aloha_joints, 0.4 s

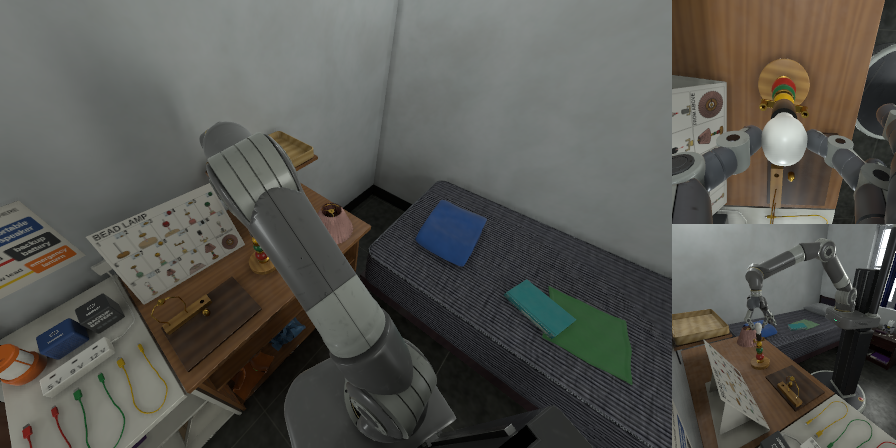R joints -24 40 -19 75 -9 79 139, 695 133 1038, 0 0 -100, -93 -38 0, 37, tips 0 -32 175, 30 95 176, 0 29 178, -30 96 176. Torso joints 780. Base. Camera 13 122 1650, 62 -29 -73, -43 -90 0
[-0.416, 0.705, -0.336, 1.316, -0.153, 1.371, 2.427, 0.25, 0.000, -0.032, 0.175, 0.030, 0.095, 0.176, 0.000, 0.029, 0.178, -0.030, 0.096, 0.176, 0.780, 0.000, 0.000, 0.000]

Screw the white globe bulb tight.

[-0.430, 0.709, -0.359, 1.314, -0.138, 1.376, 2.511, 0.11, 0.000, -0.026, 0.174, 0.030, 0.095, 0.176, 0.000, 0.020, 0.176, -0.030, 0.096, 0.176, 0.781, 0.000, 0.000, 0.000]
